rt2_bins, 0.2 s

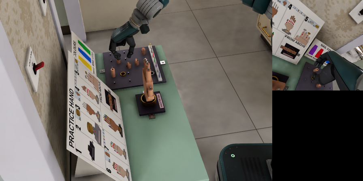R 649 -74 159, 0 0 -100, 100 2 0, 23, tips 15 28 124, 24 66 125, 6 65 125, -10 40 66, -22 39 59. Base. Camera 527 902 905, 6 -72 -69, -100 -3 -6

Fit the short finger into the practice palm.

0 146 109 102 127 128 127 194 128 128 128 128 128 128 128 128 128 128 128 128 128 128 128 128 128 128
